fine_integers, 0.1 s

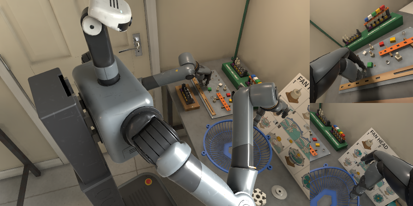R 560 -233 193, 0 0 -100, 100 0 0, 96, tips 17 -13 122, 29 106 123, 6 107 125, -18 107 121. L 609 186 43, 6 -2 -100, -100 3 -6, 0, tips 16 -34 124, 24 -56 126, 6 -44 68, -13 -41 60. Base. Camera -68 -530 897, 31 62 -72, 86 -51 -7
55963,-23293,19332,-22203,-22211,17,9600,1684,-1270,12194,2906,10596,12350,560,10699,12461,-1797,10678,12108,60902,18578,4293,-21652,22426,-871,0,1574,-3436,12370,2422,-5560,12587,560,-4423,6757,-1330,-4088,6001,0,0,0

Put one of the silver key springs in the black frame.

55953,-23284,19347,-22209,-22217,9,9600,1682,-1266,12195,2905,10593,12350,560,10697,12462,-1797,10676,12109,56154,17220,5235,-21926,22131,-798,18,1825,-4190,12164,2327,-4793,12338,560,-4418,6751,-1321,-4085,5999,-1,1,-2
